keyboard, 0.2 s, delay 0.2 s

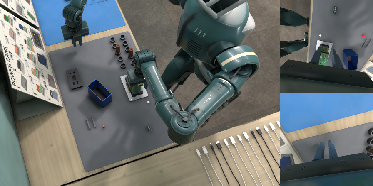R -208 1390 989, 1 100 1, 94 -1 33, 15. L 75 1305 723, 0 100 0, -94 0 -34, 32. Base. Camera 1432, 5 88 47, 100 -6 0

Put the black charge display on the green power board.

L> d12 f33 s41 q1
